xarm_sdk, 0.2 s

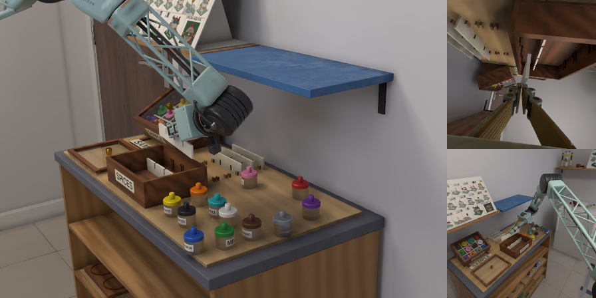R 795 -317 978, 8 92 -38, -100 8 -1, 4. Base. Camera 58 -1771 1480, 49 81 -33, 85 -53 -4
arm.set_servo_cartesian([794.5, -317.3, 978.0, -178.2, 67.8, -92.8])
arm.set_gripper_position(17)
base.move(0.0, 0.0, 0.0)

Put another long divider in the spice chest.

arm.set_servo_cartesian([740.8, -317.0, 977.0, -180.1, 64.8, -97.0])
arm.set_gripper_position(0)
base.move(0.1, -0.2, 0.0)
